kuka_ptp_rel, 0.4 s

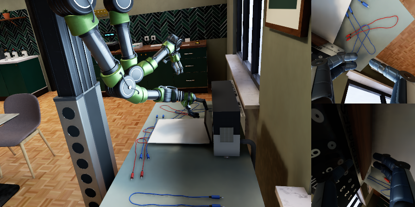R joints -65 16 55 -90 -54 -63, 465 238 137, 60 23 -77, -79 2 -61, 47, tips 0 -33 146, 12 31 146, -12 31 146. L joints 46 -3 121 -34 -95 -115, 313 541 289, 15 6 -99, -47 88 -2, 24, tips 0 21 130, 12 -20 131, -12 -20 131. Torso joints 801. Base. Camera 502 -968 679, -22 91 -36, 97 19 -11

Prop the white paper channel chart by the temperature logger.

R: PTP_REL {A1 1.30, A2 6.14, A3 -16.22, A4 -8.16, A5 0.28, A6 12.67}
